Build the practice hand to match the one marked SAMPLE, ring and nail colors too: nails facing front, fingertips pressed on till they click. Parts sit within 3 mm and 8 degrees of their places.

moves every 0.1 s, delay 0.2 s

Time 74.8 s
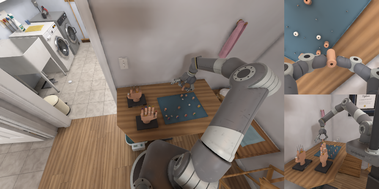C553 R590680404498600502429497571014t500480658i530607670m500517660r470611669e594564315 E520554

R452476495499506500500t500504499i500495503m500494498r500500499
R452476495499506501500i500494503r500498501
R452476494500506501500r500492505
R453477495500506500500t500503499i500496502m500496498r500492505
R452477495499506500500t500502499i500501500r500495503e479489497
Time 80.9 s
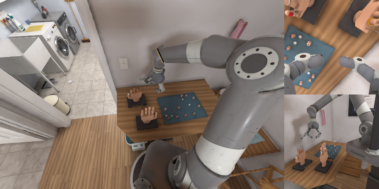C553 R524648376497600503436496576028t500473658i530622659m500524661r470622659e565533295 E520554

R547504482499491500500
R536520487500493499500
R522537493500495499500
R510548498
R503551500
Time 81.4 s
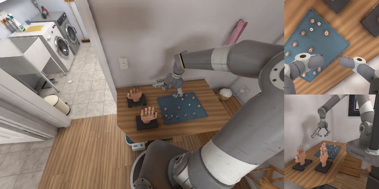C553 R550652367497600503422496562028t500473658i530622659m500524660r470622659e572530285 E520554

R499552499
R499552499
R499552500e509525532
R499551500e506526532
R500546500e501524529
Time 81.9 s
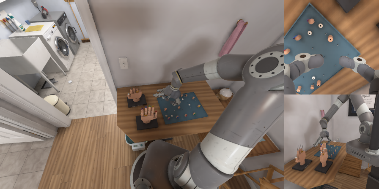C553 R553680366497600501421497561028t500473658i530622659m500524660r470622659e579541300 E520554

R499539500e498521524
R499529500e497516518
R500519500e496511512
R501510500e497505506
Re498501502
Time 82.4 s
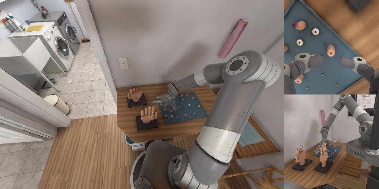C553 R552704366497600501421497561028t500473658i530622659m500524660r470622659e581554315 E520554

R500499500500500500500
hold
hold
R500508500
R499515500i500503498m500499500r500503498
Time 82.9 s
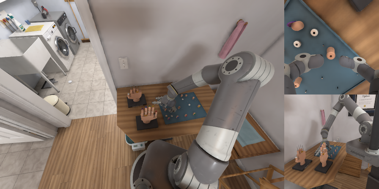C553 R552706366498600502420497561028t500473658i530622659m500524660r470622659e580555316 E520554

R499515500t500503499i500502499m500495498r500502498
R500511500t500502500i500502498m500498500r500502498
R501506499t500504499i500499500m500495498r500499501
R500502500t500501500i500501499m500501500r500501499
Ri500504497
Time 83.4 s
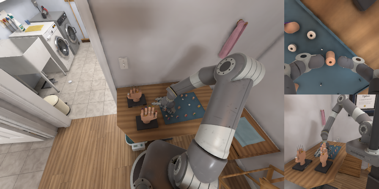C553 R552712366498600502421497561024t500474658i530624658m500521660r470624658e579559320 E520554

Rt500503500i500504496m500497501
Rt500504500
Rt500501500m500499500
Rt500505498i500498502m500493497r500497503
Rt500502500i500501500m500499500r500500501
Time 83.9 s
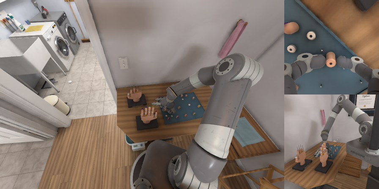C553 R552713366498600502421497561018t500478658i530624657m500519660r470625657e579559320 E520554

Rt500503499i500499501m500494498r500498502
Rt500507496i500495505m500488494r500496503
Rt500509494i500492507m500483490r500492506
R500499500t500507496i500491507m500488494r500491507
R500494500t500507498i500491507m500490496r500494505
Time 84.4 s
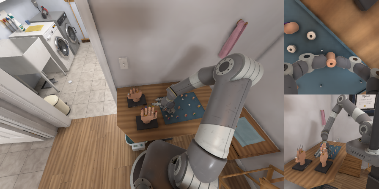C553 R552713366498600502421497561012t500480657i530621660m500515659r470622660e579559320 E520554

R500488500t500505498i500493505m500492497r500497502
R500480499t500504499i500495504m500493498r500499501
R501471499t500503499m500495498
R500460500t500502499m500496498r500498501
R500452500t500501500i500502499m500497499r500501499
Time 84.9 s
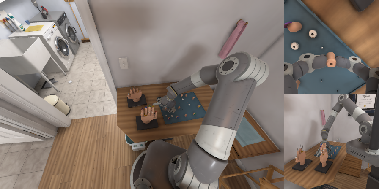C553 R552708366498600502421497561012t500480657i530610669m500515659r470609669e580555317 E520554

R500449500i500506496m500498499r500503498
R500448500t500501500i500508494
R500447500i500507494m500499499r500504497
R498447501t500501499i500506495r500506495
R491449505499503500500i500507494r500507495
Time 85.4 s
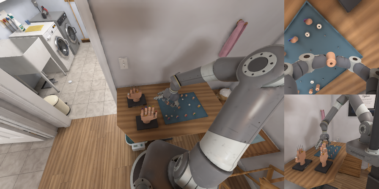C553 R552682366498600503420497561013t500479658i530612667m500516660r470611668e579541301 E520554

R481455510499507500500i500508493r500504496
R468469516499510501500m500497499r500501499e487497502
R457483521499512501500t500502499i500506496m500496498r500498501e488505516
R453494524499514500500i500503497r500495504e485510525
R451499525500514500500i500501499r500493505e483512529
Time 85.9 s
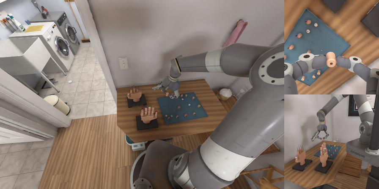C553 R544656370498600503426497568014t500479658i530614666m500517660r470617663e572532290 E520554

R451500524500514500500i500496503r500493505
R452500523501514500500i500493505
R452500523501514500500i500495504
R453500523501513500500
R458501521501510501500
